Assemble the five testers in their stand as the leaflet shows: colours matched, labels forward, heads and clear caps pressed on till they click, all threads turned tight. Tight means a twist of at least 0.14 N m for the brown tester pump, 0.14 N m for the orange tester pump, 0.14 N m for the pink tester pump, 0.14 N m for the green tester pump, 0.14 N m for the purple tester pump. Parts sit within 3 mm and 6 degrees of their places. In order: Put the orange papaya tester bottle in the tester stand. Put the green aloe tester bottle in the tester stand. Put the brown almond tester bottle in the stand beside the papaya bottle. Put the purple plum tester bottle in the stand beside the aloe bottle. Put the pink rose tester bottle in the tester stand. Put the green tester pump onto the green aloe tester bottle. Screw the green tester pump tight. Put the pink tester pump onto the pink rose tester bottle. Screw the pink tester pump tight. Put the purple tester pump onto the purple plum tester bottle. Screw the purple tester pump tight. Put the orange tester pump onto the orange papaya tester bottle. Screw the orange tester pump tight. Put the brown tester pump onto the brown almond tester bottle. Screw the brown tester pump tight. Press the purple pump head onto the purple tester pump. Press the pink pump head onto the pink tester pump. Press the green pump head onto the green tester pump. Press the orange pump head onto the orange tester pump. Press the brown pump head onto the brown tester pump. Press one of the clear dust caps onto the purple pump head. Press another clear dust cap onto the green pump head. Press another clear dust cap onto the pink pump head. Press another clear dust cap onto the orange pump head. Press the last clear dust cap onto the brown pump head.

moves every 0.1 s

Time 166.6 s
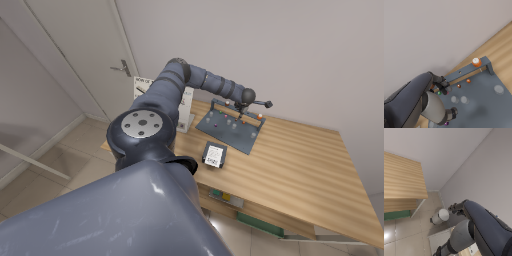C551 R620553170500600500589500546096t515488623i521606624m504606625r487607622l472604602e567558109 L577641391499600500460499408037t515479624i524427625m506427625r490460566l479461559e491564366 E563551

L554498512500516499500e541502491
L553498512500516499500e542502488
L553498512500516499500
L550501511501516499500
L535508508501511499500
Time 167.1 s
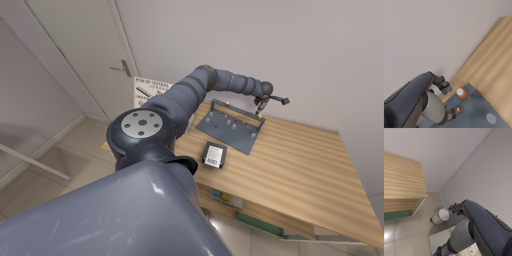C551 R620554170500600500589500546096t515488623i521606624m504606625r487607622l472604602e566558109 L603641397499600499437499422037t515479624i524427625m506427625r490460566l479461559e516568358 E563551

L517516504501505500500
L504513502
L499506501500500499500
hold
hold
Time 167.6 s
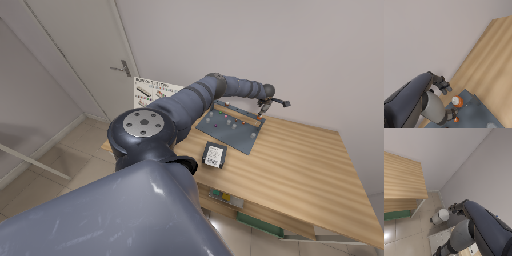C551 R620554170500600500589500546096t515488623i521606624m504606625r487607622l472604602e566558109 L610645398500600500431500427037t515479624i524427625m506427625r490460566l479461559e521571354 E563551

L501509500t500502500i500498500m500498500
L501519500
L501523500
L500520500
L499512500
